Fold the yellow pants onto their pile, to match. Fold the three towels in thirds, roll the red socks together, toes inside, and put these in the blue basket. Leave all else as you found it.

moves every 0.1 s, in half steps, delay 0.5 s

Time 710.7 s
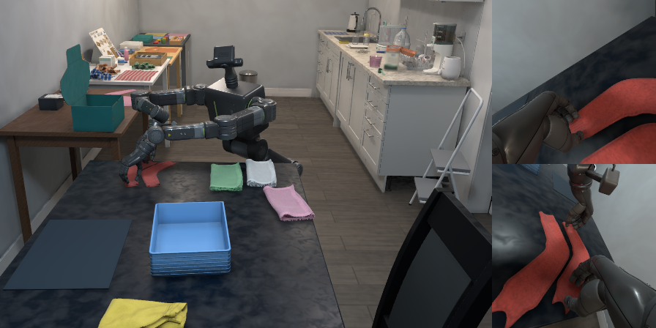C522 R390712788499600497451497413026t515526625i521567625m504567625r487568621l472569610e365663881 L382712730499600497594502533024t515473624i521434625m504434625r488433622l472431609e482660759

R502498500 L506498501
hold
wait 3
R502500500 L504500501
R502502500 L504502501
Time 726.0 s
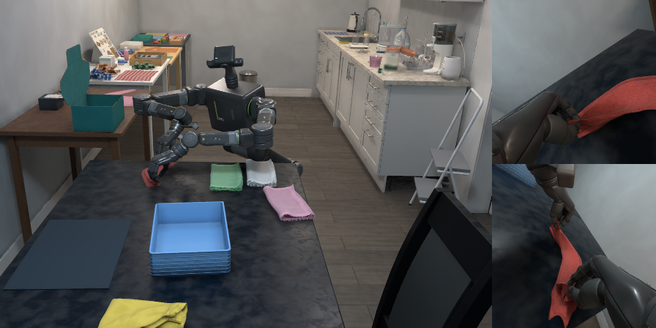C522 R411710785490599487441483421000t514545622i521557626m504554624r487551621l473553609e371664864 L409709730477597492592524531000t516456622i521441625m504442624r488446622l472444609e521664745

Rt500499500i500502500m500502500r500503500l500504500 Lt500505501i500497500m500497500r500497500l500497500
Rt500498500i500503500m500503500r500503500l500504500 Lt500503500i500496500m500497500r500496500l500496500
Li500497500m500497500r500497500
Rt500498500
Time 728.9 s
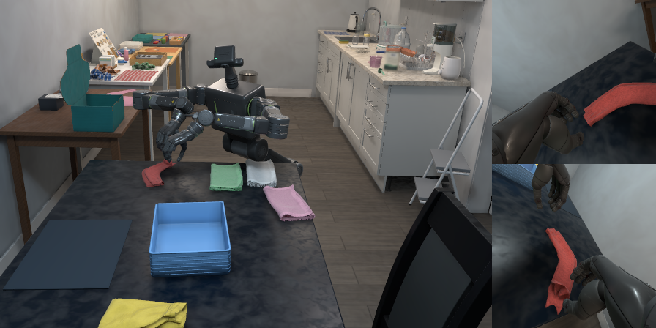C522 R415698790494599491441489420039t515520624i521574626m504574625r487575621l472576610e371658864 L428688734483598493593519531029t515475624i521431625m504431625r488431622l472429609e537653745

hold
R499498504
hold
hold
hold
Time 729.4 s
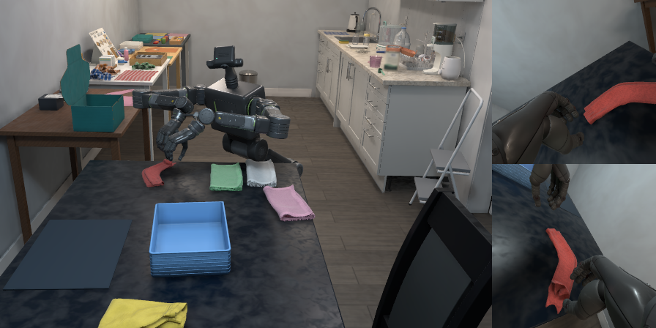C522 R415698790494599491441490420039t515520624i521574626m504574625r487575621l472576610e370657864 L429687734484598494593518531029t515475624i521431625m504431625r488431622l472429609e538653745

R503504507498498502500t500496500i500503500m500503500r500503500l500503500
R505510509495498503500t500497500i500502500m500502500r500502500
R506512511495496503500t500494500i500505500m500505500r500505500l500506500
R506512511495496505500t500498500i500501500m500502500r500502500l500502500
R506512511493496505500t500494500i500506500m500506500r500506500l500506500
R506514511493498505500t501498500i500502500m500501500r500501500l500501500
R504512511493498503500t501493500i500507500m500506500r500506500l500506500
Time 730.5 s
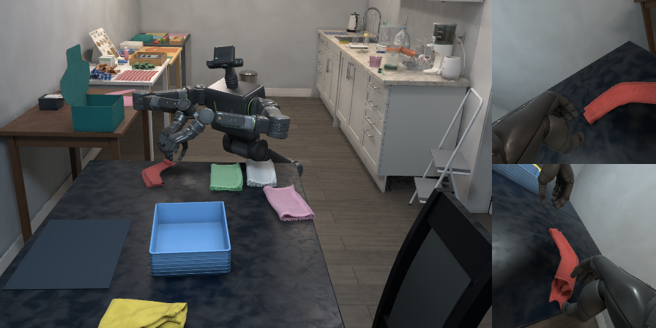C522 R416702793491599486444483419052t514514624i521580626m504580625r487581621l472583610e370659865 L429687734484598494593517531029t515475624i521431625m504431625r488431622l472429609e538653745

R506514511493498505500t500498500i500503500m500503500r500503500l500502500
R503516507498498502500t500494500i500506500m500506500r500506500l500506498
R502520502t500497500i500503500m500503500r500503500l500504499
R498520502t500497500m500503500r500503500
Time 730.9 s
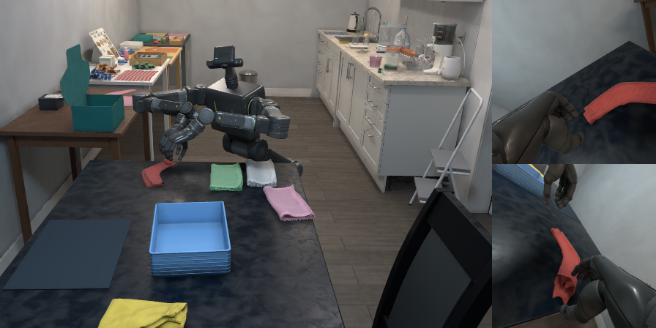C522 R417705794488598483446479418062t515508625i521585626m504585626r487586621l473588609e370662866 L429687734484598494593517531029t515475624i521431625m504431625r488431622l472429609e538653745

R500522502t500498500i500501500l500503499
R500522502e502508502
R500520502502500500500t500502500i500499500m500498500r500498500l500499501
R502512502500500500500i499500500m500499500r500495500l500495502
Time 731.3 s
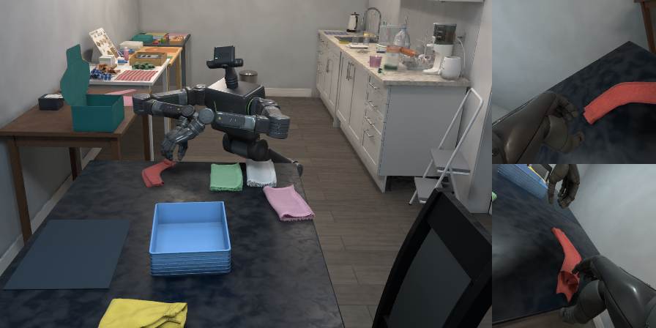C522 R418708795486597479448475418072t515504625i521591626m504590626r487591621l473591609e370665867 L429687734484598494593517531029t515475624i521431625m504431625r488431622l472429609e538653745

R503506507498500502500t500509500i500497500m500498499
R505500509496500501500t500503500m500496500l500498501
R505498509495500503500t500504500m500495500r500497500l500497500
R505498509495500503500t500502500i500497500m500495501
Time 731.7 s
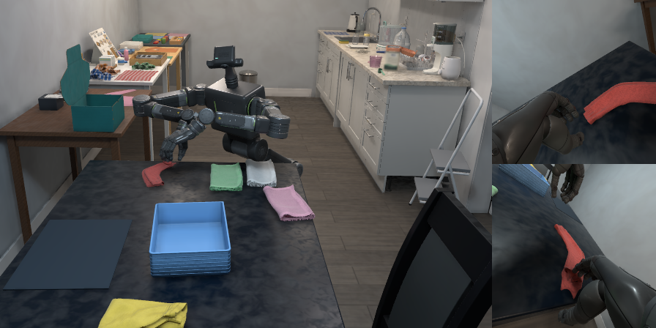C522 R418713795487597480448476418076t515501625i521592626m504592626r487593621l473594607e370667867 L429687734484598494593517531029t515475624i521431625m504431625r488431622l472429609e538653745

R505498509495500503500t500503500i500497500m500495500r500495500l500496500
R505498509495500503500t500503500m500496500
R505498509495500503500t500503500i500497500m500495500r500495500l500495500
R505498509493500503500t500504500i500497500m500496500
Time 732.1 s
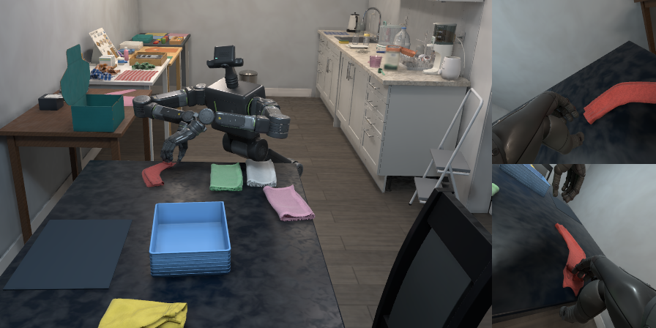C522 R418714796486597478448474418067t515507625i521589626m504589625r487588621l472590609e370668867 L429687734484598494593517531029t515475624i521431625m504431625r488431622l472429609e538653745

R505498509491500505500i500494500m500495500r500495500l500495500
R505498509491500505500t500504500i500497500m500496500
R507498509491500505500t500504500i500494500m500495500r500495500l500496500
R505498509491500505500t500504500i500495500
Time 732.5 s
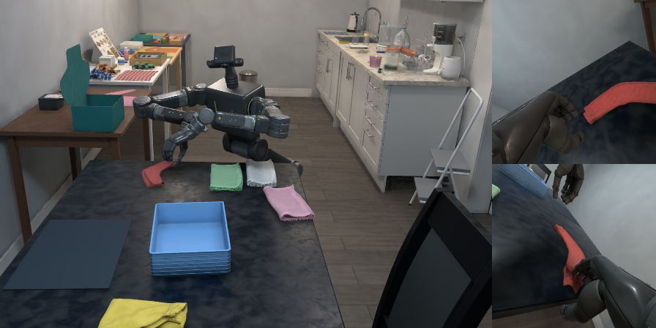C522 R419714797483595475449470419060t515510625i521587626m504583625r487583621l473585609e370669867 L429687734484598494593517531029t515475624i521431625m504431625r488431622l472429609e538653745

R505500509491500507500t500504500m500495500r500495500l500495500
R505500509493500507500t500504500i500494500
R505500509493500505500t500504500i500494500
R503498507t500503499i500497499
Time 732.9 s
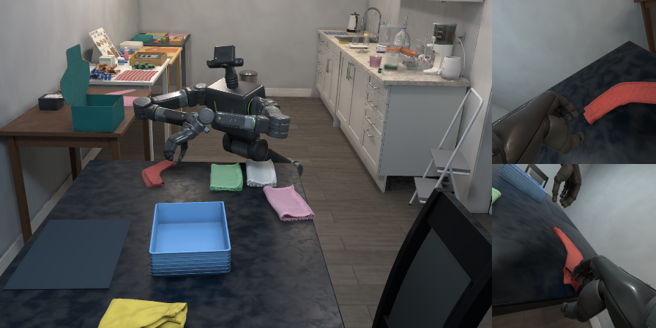C522 R420714798481593470450464421051t515514625i521582626m504578626r487578621l473580609e370671867 L429687734484598494593517531029t515475624i521431625m504431625r488431622l472429609e538653745

R501498504t500510498i500495499m500497499
Rt500502500i500499500m500500499
Rm500501500
Rm500501500
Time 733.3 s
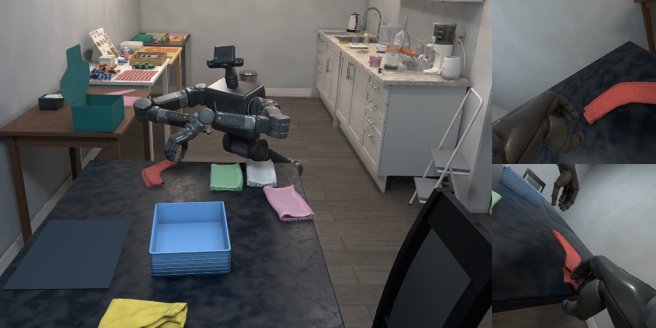C522 R421714800477591465452458423040t515519625i521575626m504572626r487573621l472575609e371672866 L429687734484598494593517531029t515475624i521431625m504431625r488431622l472429609e538653745

Rt500498500
hold
hold
R500500500
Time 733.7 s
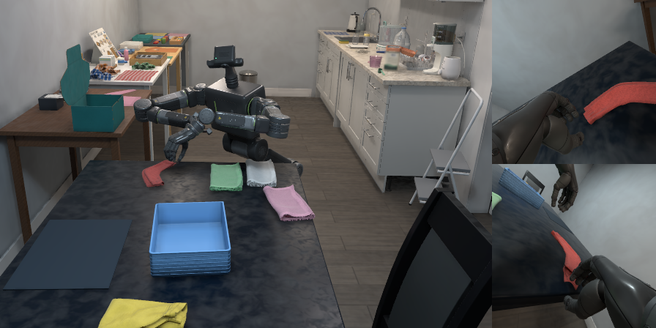C522 R421714800477590464452457424033t515524624i521571625m504571625r487573621l472574609e371673866 L429687734484598494593517531029t515475624i521431625m504431625r488431622l472429609e538653745

hold
R500498502
Re498492498
hold
R500496500498500502500t500497500i500504499m500504500r500503500l500504500
R498492500495500503500i500504499
R496488497495500503500t500495500i500506500m500505500r500505500l500505500
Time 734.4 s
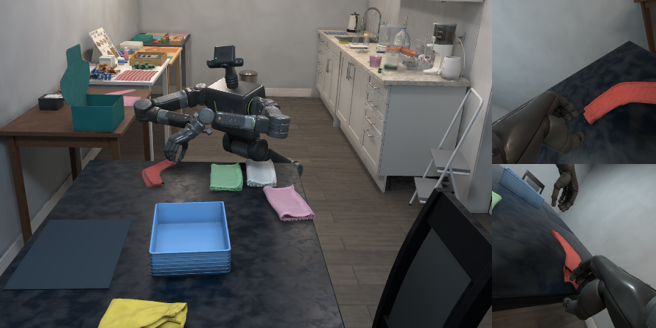C522 R421714800477590464452457424035t515522624i521571626m504572625r487573621l472574609e371673866 L429687734484598494593517531029t515475624i521431625m504431625r488431622l472429609e538653745

R496486497496500501500t500495500i500505500m500505500r500505500l500504500
R497488495t500495500i500505500m500505500r500505500l500505500
R497494495502500498500t500495500i500504500m500504500r500505500l500504500
R495496495505500497500t500495500i500504500m500504500r500504500l500504500
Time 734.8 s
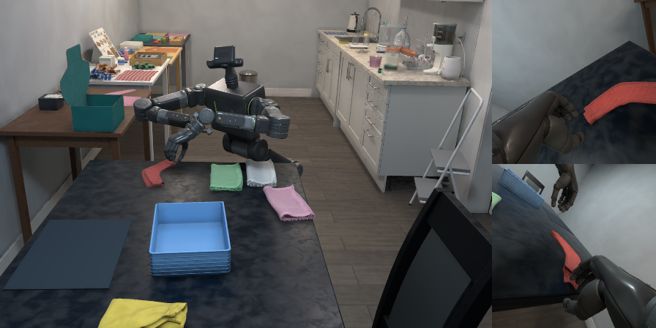C522 R421714800476590463452456424038t515520624i521573625m504573625r487574622l472576609e371672865 L429687734484598494593517531029t515475624i521431625m504431625r488431622l472429609e538653745

R495498495507500495500t500495500i500504500m500504500r500504500l500504500
R495498495507500495500t500496500i500504500m500504500r500504500l500504500
R495498495509500495500t500496500i500504500m500504500r500504500
R497498495509500493500t500496500i500504500m500504500r500504500l500503500
